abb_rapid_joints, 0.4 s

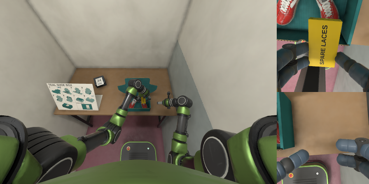R joints 14 -10 121 44 -96 76, 470 -229 194, 42 -2 -91, 1 -100 2, 35, tips 0 -27 129, 12 25 131, -12 25 131. L joints -25 15 93 38 -92 123, 494 -47 188, -8 0 -100, 0 -100 0, 34, tips 0 25 145, 12 -27 146, -12 -26 146. Torso joints 749. Base. Head 0 57. Camera 103 -1 941, 54 0 -84, 0 -100 0
T_ROB_R: MoveAbsJ [14.3,-10.4,120.7,43.9,-95.8,76.4], vmax, fine, tool0;
T_ROB_R: g_MoveTo 35.0;
T_ROB_R: Set_thumb [0.0,-26.8,129.3];
T_ROB_R: Set_index [11.5,25.1,130.8];
T_ROB_R: Set_middle [-11.5,25.5,131.1];
T_ROB_L: MoveAbsJ [-24.5,15.4,93.0,37.7,-92.2,123.5], vmax, fine, tool0;
T_ROB_L: g_MoveTo 34.5;
T_ROB_L: Set_thumb [0.0,25.5,145.1];
T_ROB_L: Set_index [11.5,-26.5,146.2];
T_ROB_L: Set_middle [-11.5,-25.7,146.2];
Set_torso [748.9];
Set_base [0.0,0.0,0.0];
Set_head [0.0,57.1];

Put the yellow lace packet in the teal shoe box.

T_ROB_R: MoveAbsJ [14.4,-10.4,120.7,43.9,-95.8,76.4], vmax, fine, tool0;
T_ROB_R: g_MoveTo 35.8;
T_ROB_R: Set_thumb [0.0,-27.4,129.2];
T_ROB_R: Set_index [11.5,24.6,130.7];
T_ROB_R: Set_middle [-11.5,25.0,131.0];
T_ROB_L: MoveAbsJ [-19.4,12.0,87.7,38.8,-88.4,114.3], vmax, fine, tool0;
T_ROB_L: g_MoveTo 19.7;
T_ROB_L: Set_thumb [0.0,13.3,141.9];
T_ROB_L: Set_index [11.5,-17.6,144.2];
T_ROB_L: Set_middle [-11.5,-13.2,142.5];
Set_base [0.1,0.2,0.0];
